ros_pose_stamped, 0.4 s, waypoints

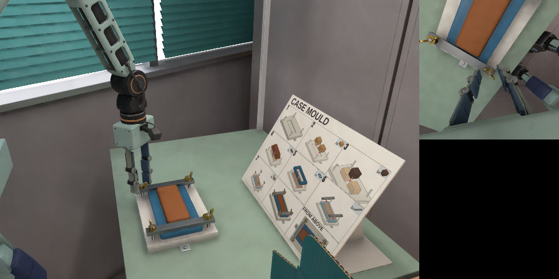R 406 114 68, 1 0 -100, -69 -73 0, 42. Base. Camera 341 -709 568, 28 86 -42, 95 -31 -1
pose: {position: {x: 0.4060, y: 0.1139, z: 0.0675}, orientation: {x: -0.929, y: 0.370, z: -0.003, w: 0.000}}
gripper: {position: 0.0421}
base: {forward: 0.0000, left: 0.0000, turn_left: 0.000}

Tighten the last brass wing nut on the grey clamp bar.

pose: {position: {x: 0.4052, y: 0.1144, z: 0.0675}, orientation: {x: -0.929, y: 0.371, z: -0.003, w: 0.000}}
gripper: {position: 0.0022}
base: {forward: 0.0001, left: 0.0000, turn_left: 0.000}
